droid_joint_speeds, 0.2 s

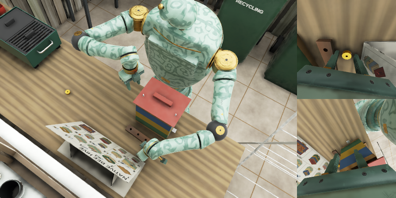R joints 98 31 -68 127 142 -125 -110, 378 -79 230, 0 13 -99, -94 33 4, 46. L joints 82 29 -80 76 -122 92 92, 574 125 18, -7 -25 -96, 97 -25 0, 46. Torso joints 227. Base. Camera 853 245 1175, -42 -21 -88, -55 83 7

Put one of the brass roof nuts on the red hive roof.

[0.00, 0.00, 0.00, 0.00, 0.00, 0.00, 0.00, 0.58, -0.01, 0.01, 0.01, 0.01, -0.01, -0.03, 0.01, 0.59, 0.000, 0.000, 0.000, 0.00]
